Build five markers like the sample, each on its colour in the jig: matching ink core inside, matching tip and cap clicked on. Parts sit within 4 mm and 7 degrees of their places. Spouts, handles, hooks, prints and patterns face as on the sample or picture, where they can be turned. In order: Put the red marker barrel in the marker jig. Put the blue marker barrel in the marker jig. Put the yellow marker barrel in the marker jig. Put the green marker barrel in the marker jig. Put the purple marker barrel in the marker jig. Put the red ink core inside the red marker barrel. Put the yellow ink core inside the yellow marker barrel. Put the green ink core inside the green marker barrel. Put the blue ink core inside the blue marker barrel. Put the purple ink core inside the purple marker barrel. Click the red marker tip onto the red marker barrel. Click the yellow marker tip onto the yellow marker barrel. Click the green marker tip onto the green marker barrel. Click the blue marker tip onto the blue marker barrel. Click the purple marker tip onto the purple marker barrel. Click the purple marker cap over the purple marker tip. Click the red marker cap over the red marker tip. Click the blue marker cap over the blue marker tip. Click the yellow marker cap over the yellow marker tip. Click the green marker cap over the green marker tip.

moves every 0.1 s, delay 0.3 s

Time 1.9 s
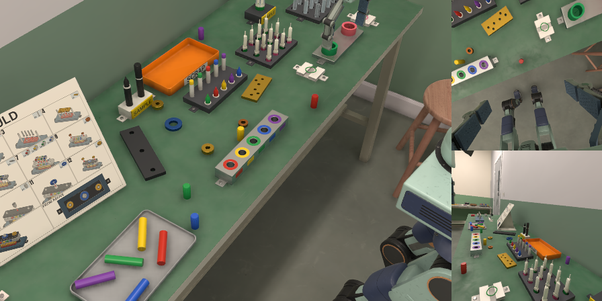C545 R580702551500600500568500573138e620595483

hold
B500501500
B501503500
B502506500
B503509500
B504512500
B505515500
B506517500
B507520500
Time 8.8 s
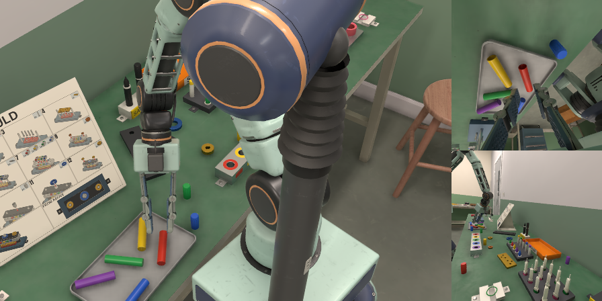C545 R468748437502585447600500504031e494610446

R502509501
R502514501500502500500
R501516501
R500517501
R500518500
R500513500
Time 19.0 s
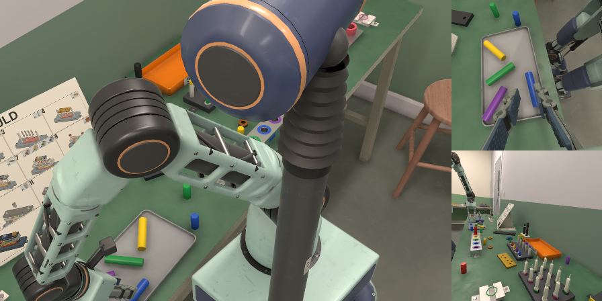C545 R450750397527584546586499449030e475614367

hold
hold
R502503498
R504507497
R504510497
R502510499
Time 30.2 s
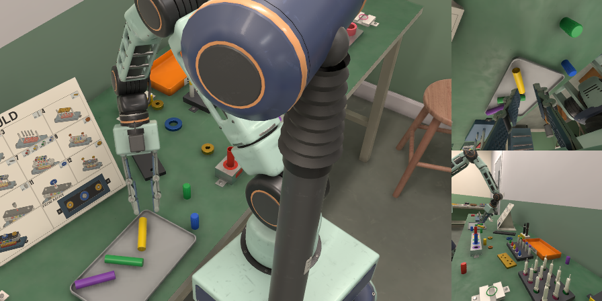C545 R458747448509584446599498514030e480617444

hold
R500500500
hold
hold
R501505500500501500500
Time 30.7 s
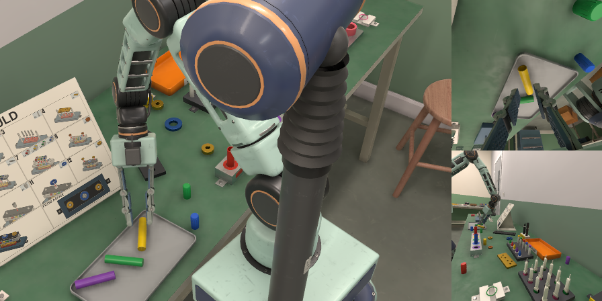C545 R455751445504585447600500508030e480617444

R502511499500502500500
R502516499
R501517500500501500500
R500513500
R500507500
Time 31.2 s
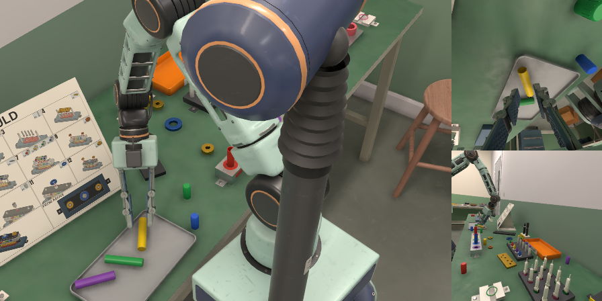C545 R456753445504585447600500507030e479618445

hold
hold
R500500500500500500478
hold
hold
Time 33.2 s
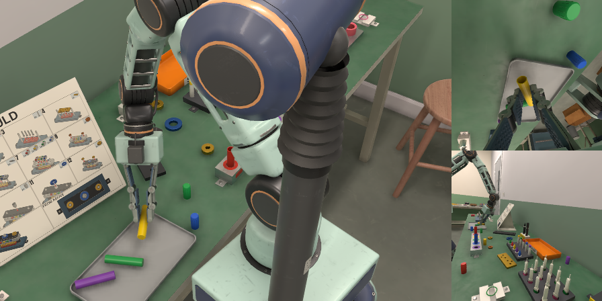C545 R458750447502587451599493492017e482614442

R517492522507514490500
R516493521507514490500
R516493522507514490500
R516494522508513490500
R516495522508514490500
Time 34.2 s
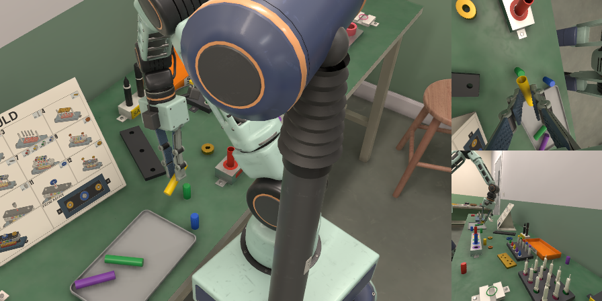C545 R476740471515595472573471438017e483609433

R514498521507513489500
R515498521507514489500
R515498520507514489500
R514499520506513489500
R514499520506513489500
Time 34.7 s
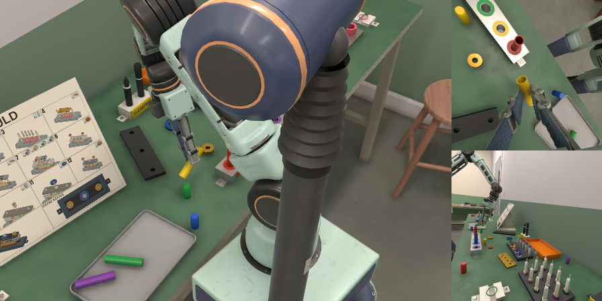C545 R483738481526594479551468420017e476613433

R515499519506513488500
R516499518506513488500
R516499517506513489500
R518498515506514489500
R519497513506514489500
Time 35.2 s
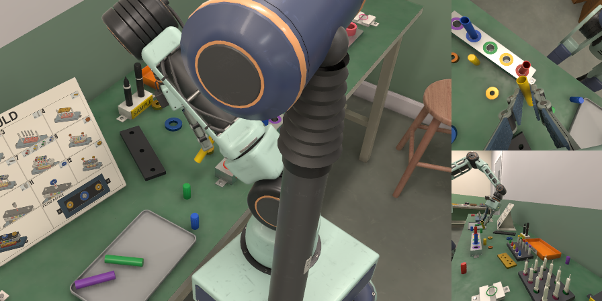C545 R492737493542589481519471406017e468622436

R520497510506514489500
R522497508505514489500
R522497505505514489500
R522499503505514489500
R521503501505513489500
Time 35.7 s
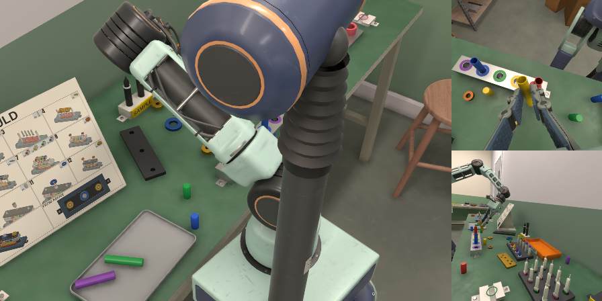C545 R502736501554581478488482402017e463633441

R517508500505512490500
R510510499504510492500
R505509499502507494500
R502506500501505497500
R501503500501503499500
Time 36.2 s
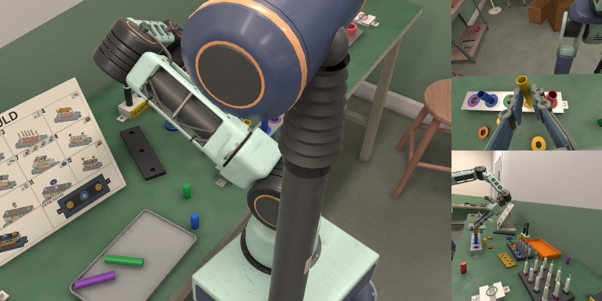C545 R513737503563572470461496408017e460644447

R500501500
hold
hold
hold
R499503501
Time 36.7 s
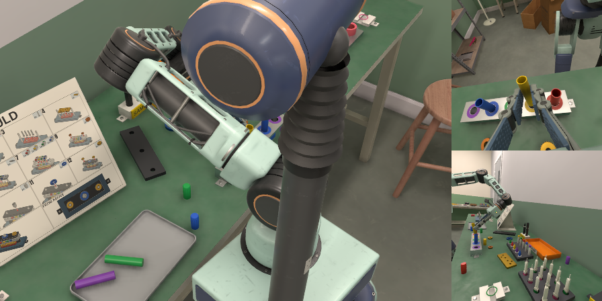C545 R514739502564569467453501412017e459649449

R499506501
R500507500
R500506500
R500504500
hold
R501501499
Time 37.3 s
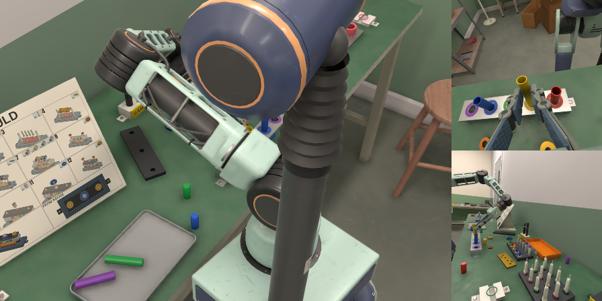C545 R514741503564569467453501411017e459650450

R501501499499500499500
R499502500498500496500
R497504502496500493500
R496507503495500491500
R496509503494500490500
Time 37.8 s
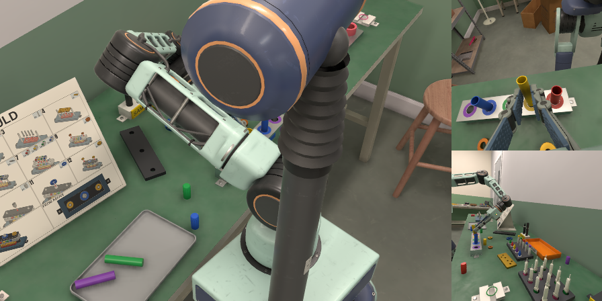C545 R514743503565569467454501411017e459651450

R496511502496500492500
R498512501497500495500
R499510500
R500508500
R500505500
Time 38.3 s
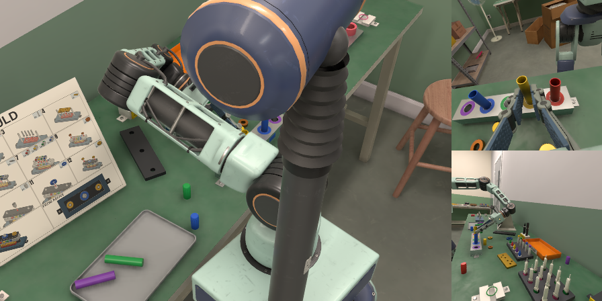C545 R512747504574555461454501411017e458665454

hold
R500500500
hold
R500500500500500500513
R500500500
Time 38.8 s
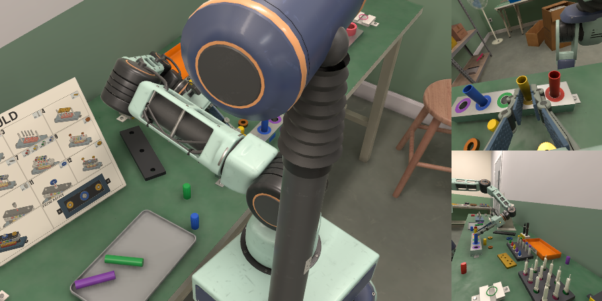C545 R512750504575553461453500411017e458669455

hold
hold
R499499500
R496495502
R492491505
R487486506501499501500
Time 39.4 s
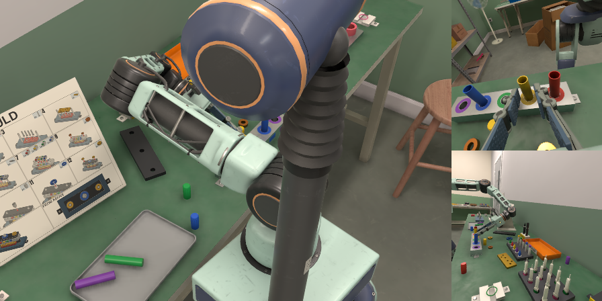C545 R512750504575553461453500411030e458669455

R481482505501498503500
R474483496502497505500
R470487484502496507500
R467491472503494509500e483468461
R466495463503494510500e484465453
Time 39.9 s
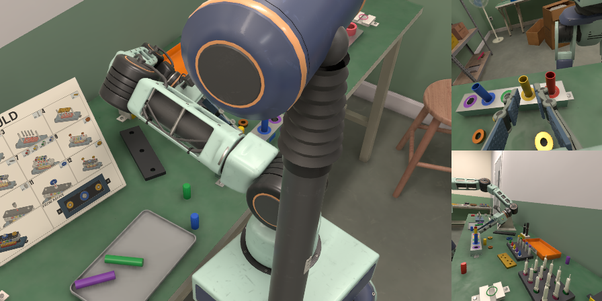C545 R506744506575555462455500411030e458665454

R467499458503494510500e488466452
R470501457503494509500
R475503454502495508500
R478504453502495508500
R477504455502495507500
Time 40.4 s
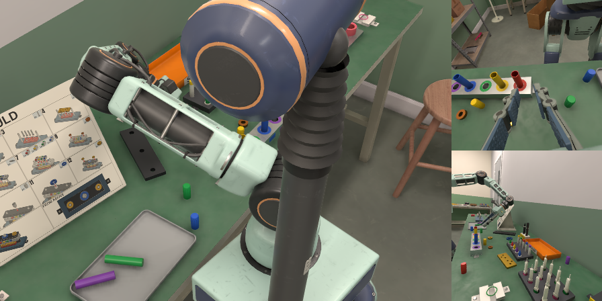C545 R489740490567569473465498406030e451648433

R472504455502496507500
R468504457501496506500
R467503458501496505500
R466504459501496504500
R467504459501496503500
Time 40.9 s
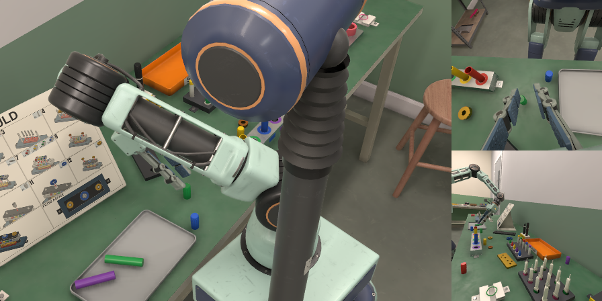C545 R475743465559579483475498403030e451634409

R466505459501496503500
R466506459500497503500
R467508461500497502500
R470510464500497501500
R476511471
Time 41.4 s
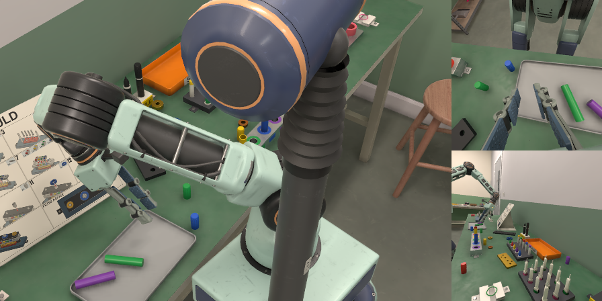C545 R457745442554584490483500401030e454630391

R484510481500499500500
R492508490
R497505496
R499502500
hold
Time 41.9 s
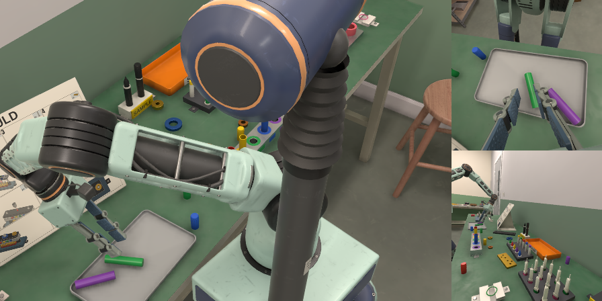C545 R443750425553585494488500401030e453634381

hold
R500505501
R499511502
R499515502
R499516501501500501500
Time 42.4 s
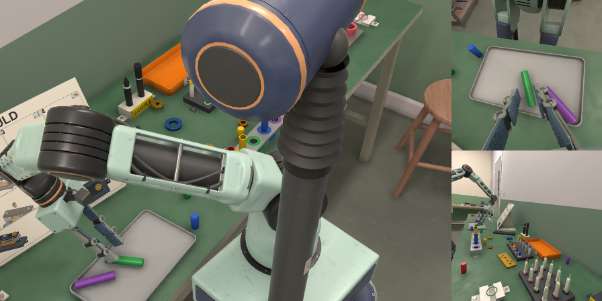C545 R442751424553585493488500401030e452635381

R500512500
R500506499
R500502500
R500501500
R500500500500500500478
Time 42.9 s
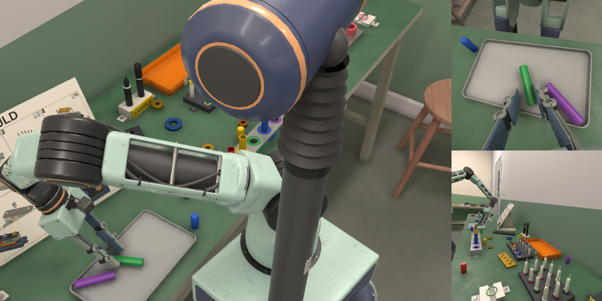C545 R442758424552585494488501401030e450639382

R500500500
hold
hold
hold
hold
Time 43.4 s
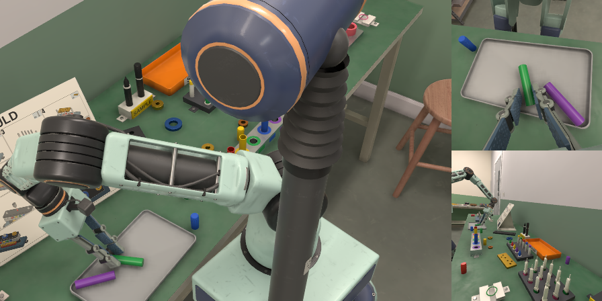C545 R442759424552585494488501401018e450640382

hold
hold
R500495500
R500489500499499500500
R500485500498497501500
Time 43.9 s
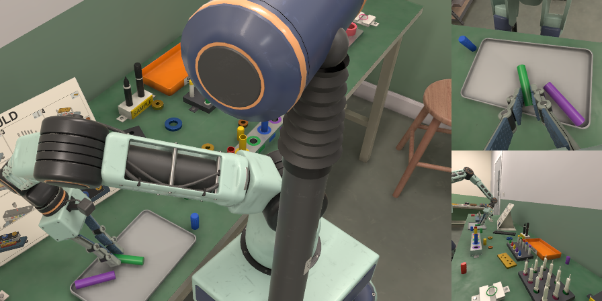C545 R442759424552585494488501401017e450640382

R502484502496495502500
R504480507493491503500
R508477512491488503500
R512479517490487504500
R515483522489486505500e511481519
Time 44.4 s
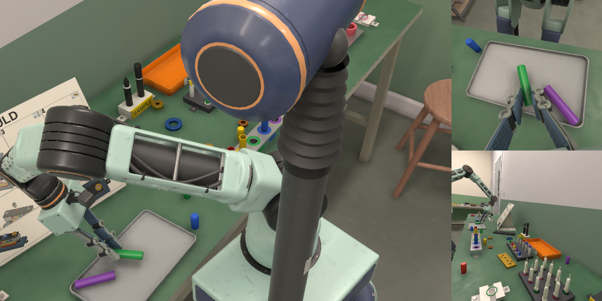C545 R442753425551586494492497400017e452634382

R516488525489485505500e509484521
R517491526490485504500
R518494526490486504500
R519495527489486505500
R518496527490486505500
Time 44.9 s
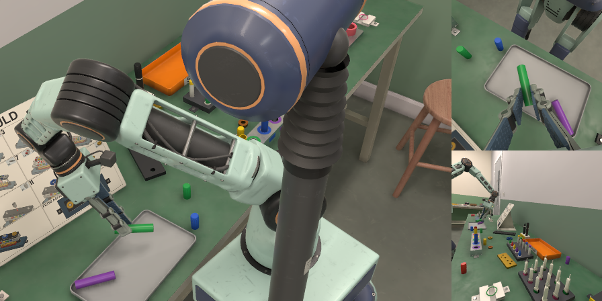C545 R449743435546588489518478404017e459623392

R518497527490486505500
R518498526490485505500
R518499527489485505500
R519499527489486505500
R519498527489486506500
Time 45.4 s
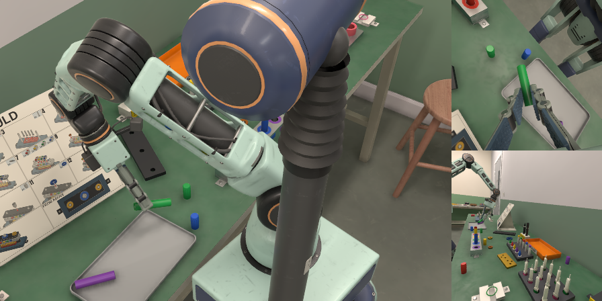C545 R458740449542589483545463418017e463618407

R519497526490486506500
R518497526490486505500
R518497527490486505500
R519496527489486505500
R519494526489486505500
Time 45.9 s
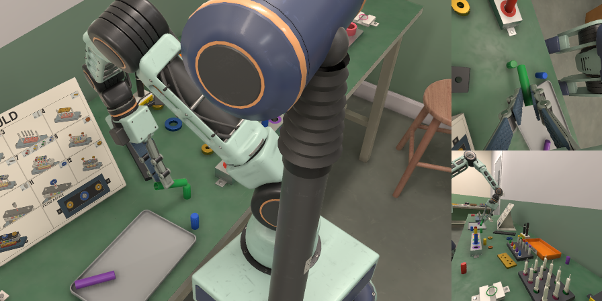C545 R469739464539589475568454443017e468617423

R519494526489486505500
R519493526490486505500
R519493525490486506500
R519492525489485506500
R520491525489485505500
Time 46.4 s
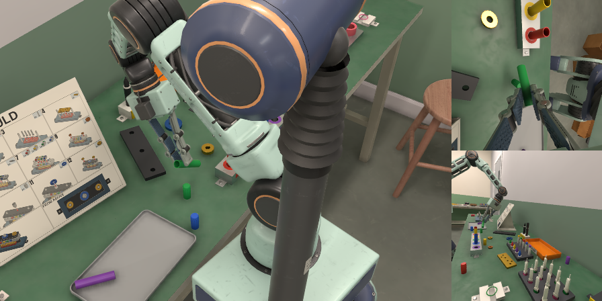C545 R479737479538586467584453473017e473619438

R520491524489486505500
R521491523489486505500
R522492523490486505500
R523492522490486505500
R524493521489486504500
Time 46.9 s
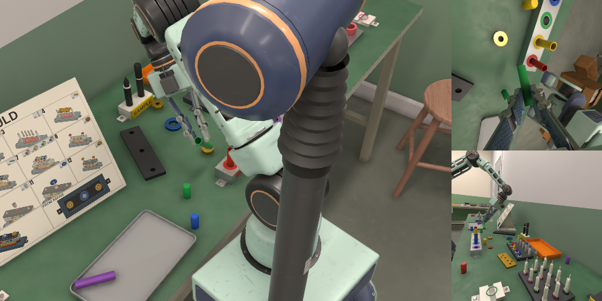C545 R489732492539583460591459506017e479623451

R525495520489486504500
R526498519489486505500
R528501517489486505500
R529504515489486505500
R528508513490486505500
